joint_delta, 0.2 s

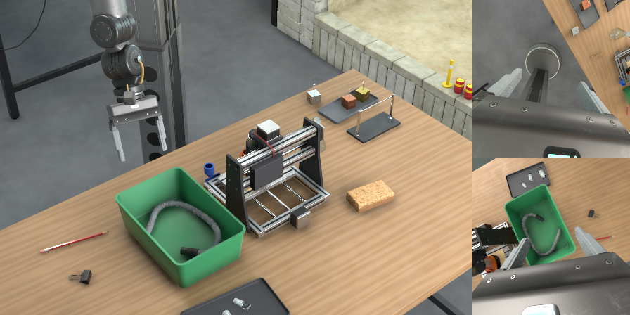R joints 29 125 -101 104 0 -5 -47, 115 -808 267, 28 -41 -87, -81 -59 2, 90. L joints 130 -10 -102 119 -53 25 -136, 312 -53 392, 0 0 -100, 0 -100 0, 110. Torso joints 868. Base. Camera 638 -2088 1365, -18 75 -64, 98 22 -1

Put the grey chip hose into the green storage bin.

R512515486509510509495500 L500499499498500500499500 B500500500
